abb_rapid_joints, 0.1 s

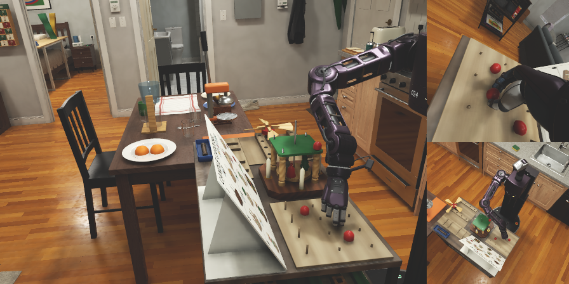R joints 79 -1 -115 85 61 -40 37, 420 171 28, -5 -13 -99, 42 90 -14, 21, tips 13 21 105, 20 56 105, 5 55 105, -8 34 55, -18 33 50. Torso joints 754. Base. Camera 792 913 617, -5 -91 -40, -100 8 -5
MoveAbsJ [78.9,-0.7,-114.8,84.6,61.2,-39.8,36.9], vmax, fine, tool0;
g_MoveTo 21.4;
Set_thumb [12.8,21.4,104.7];
Set_index [20.2,56.2,105.4];
Set_middle [5.3,54.6,105.5];
Set_ring [-8.4,34.2,54.9];
Set_little [-18.1,32.9,49.9];
Set_torso [754.1];
Set_base [0.0,0.0,0.0];

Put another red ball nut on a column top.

g_MoveTo 5.1;
Set_thumb [13.7,31.4,101.7];
Set_index [19.1,53.0,104.3];
Set_middle [5.2,50.9,104.0];
Set_ring [-8.4,34.2,52.3];
Set_little [-17.0,32.9,47.9];
Set_base [0.0,0.1,0.0];
